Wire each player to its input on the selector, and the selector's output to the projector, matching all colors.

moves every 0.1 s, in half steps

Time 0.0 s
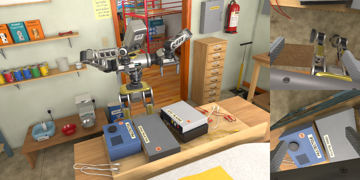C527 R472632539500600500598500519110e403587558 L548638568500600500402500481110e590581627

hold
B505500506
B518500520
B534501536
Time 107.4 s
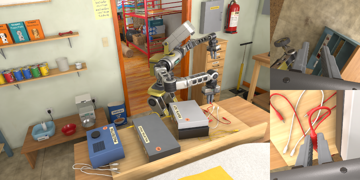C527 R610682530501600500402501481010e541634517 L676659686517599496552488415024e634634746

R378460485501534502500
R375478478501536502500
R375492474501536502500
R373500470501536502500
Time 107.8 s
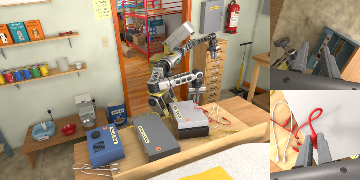C527 R584678525501600499400501507010e515634518 L676659686517599496552488415024e634634746

R374500472501536502500
R376500471501538502500
R376500471501538502500
R376500471501536502500e396518573 Le501500502
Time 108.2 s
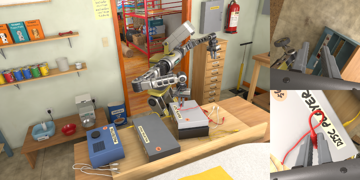C527 R557678519500600500406500534010e489636529 L676659686517599496552488415024e634634746

R376500471501536502500e407520578
R376502471500536500500
R376500471500536500500e426494589
R376498471499536503500e439474587 Le500496500
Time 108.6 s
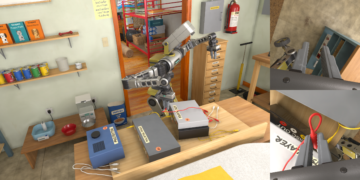C527 R530678513501600500418501558010e471638547 L676658686517599496552488415024e634634746

R376500471499536503500
R377500470498536501500
R377500470500536500500
R376500471501536502500e479502551
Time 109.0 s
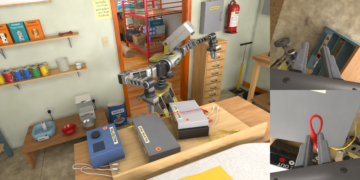C527 R504678507501600500437500577010e463635563 L676658686517599496552488415024e634634746

R376500471501536502500e486506539
R376504473498536501500
R381514473498536501500
R395544475499530503500
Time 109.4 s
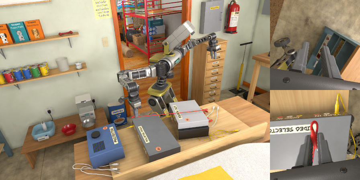C527 R478680501501600500459501591010e460635570 L676659686517599496552488415024e633634746

R414576481501524502500e500520504
R440602488499518503500e500536504
R465610493498510501500e502538499
R482594496498506501500e503532496
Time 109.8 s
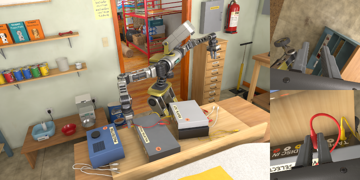C527 R467702499500600500470500595010e460641571 L676659686517599496552488415024e633634746

R490566498
R497534499
R500510500500500500500
hold
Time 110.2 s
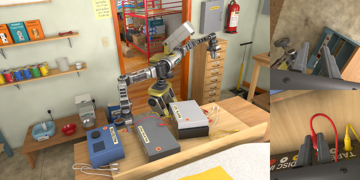C527 R466708498500600500471500596010e461644570 L676658686517599496552488415024e634634746

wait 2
R502500499
B500500499
R503500496 L501500497 B500500497
L502500495 B500500496
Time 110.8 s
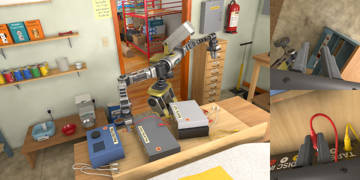C527 R465708498500600500471500596010e460644570 L676658685517599496551488415024e634634745

R505500497 L502500495500502500500 B500500495
R509500495500498500500 L502500495 B500500493
R511500494 L502500495 B500500492
R512500493500498500500 L502500495 B500500491
